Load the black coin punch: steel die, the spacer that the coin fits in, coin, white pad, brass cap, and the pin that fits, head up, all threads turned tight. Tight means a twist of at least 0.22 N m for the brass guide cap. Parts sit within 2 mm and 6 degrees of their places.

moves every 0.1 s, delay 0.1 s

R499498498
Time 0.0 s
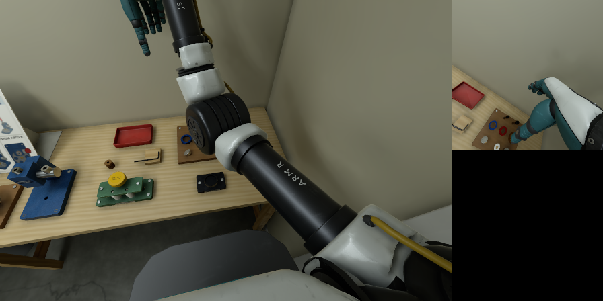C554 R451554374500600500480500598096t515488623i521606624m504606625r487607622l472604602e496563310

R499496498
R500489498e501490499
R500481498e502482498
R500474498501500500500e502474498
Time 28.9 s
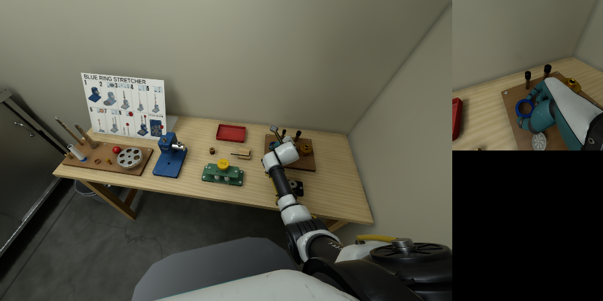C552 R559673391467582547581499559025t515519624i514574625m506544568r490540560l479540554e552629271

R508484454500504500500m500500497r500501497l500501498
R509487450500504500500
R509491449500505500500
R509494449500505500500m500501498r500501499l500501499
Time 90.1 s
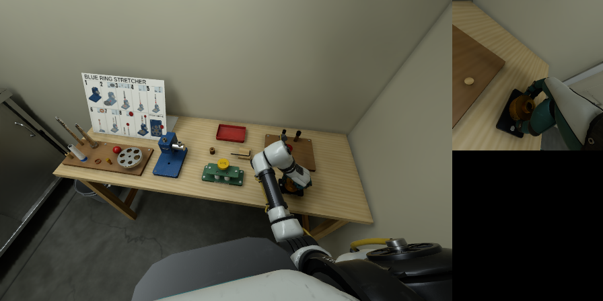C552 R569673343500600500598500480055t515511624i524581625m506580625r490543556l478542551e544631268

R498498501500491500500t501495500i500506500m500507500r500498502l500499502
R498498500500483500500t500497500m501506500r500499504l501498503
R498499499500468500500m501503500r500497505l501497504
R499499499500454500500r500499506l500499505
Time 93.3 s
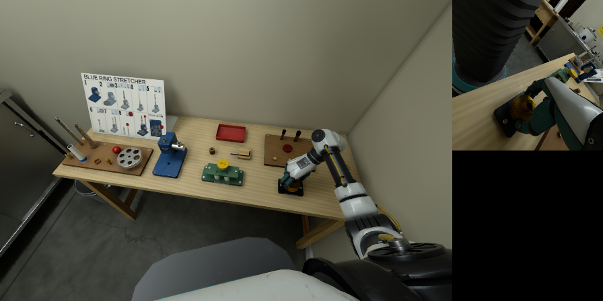C552 R568673342501600500405501468054t515511624i524580625m507580626r490541566l479539559e585616275

R500498498500527500500t501508500i500497500m500498499r500500499l500500499
R500499499500542500500t501514499i499494499m500496499r500500497l500500497
R499499499500548500500t502516498i499493499m500494499
R499498499501548500500r500500497l501500497
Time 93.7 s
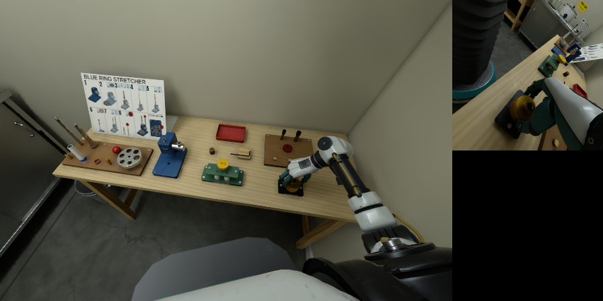C552 R569673342501600499401501514053t514513624i524580625m507580625r490541564l479539557e596612262

R498498499501547500500t503515498i499492499m499492498r500500497
R498499499501545500500i499491499l501501498
R498499499501543500500m500492499r500500497l500500498
R498498500500543500500
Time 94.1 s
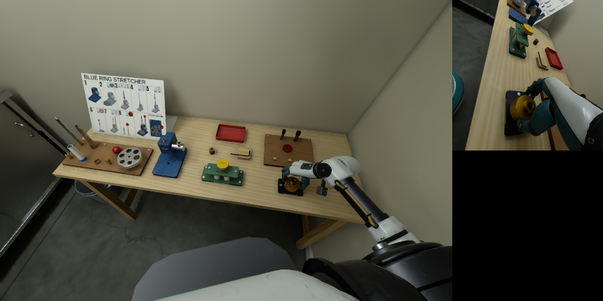C552 R568673342500600499432501573052t514513624i523580625m506580625r490540561l479540555e598612247

R498498500500544500500r500501497l500500498
R498499500500546500500
R498499500500548499500
R498499500500551499500r499501498l500501499
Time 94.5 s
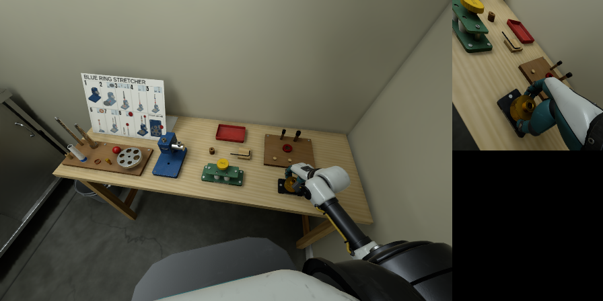C552 R568673342499600499490501599052t514513624i523580625m506580625r491541557l479540552e582623239

R499499500500553499500
R499499500500553499500
R499499501500554499500r500501499l500501499
R498498501499548499500
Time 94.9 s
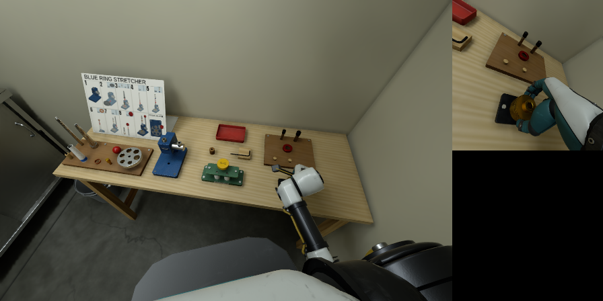C552 R569674342498600500562501578052t515513624i524580625m506580625r490542556l478541551e558632244

R498498500499535499500
R499498500500524499500
R499498500500519500500
R499498500499518500500
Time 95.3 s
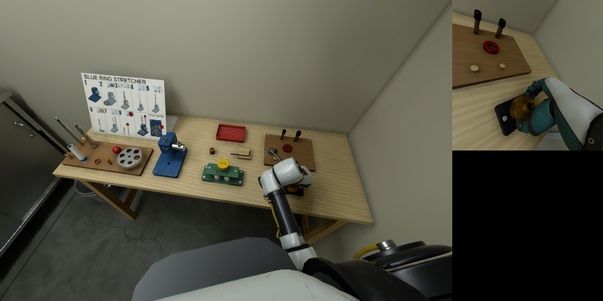C552 R569674342499600501591500541052t515513624i524580625m506580625r490543556l478542551e549633252

R499498501499517500500
R499498501500523500500
R499499500500537500500
R499498500500540500500
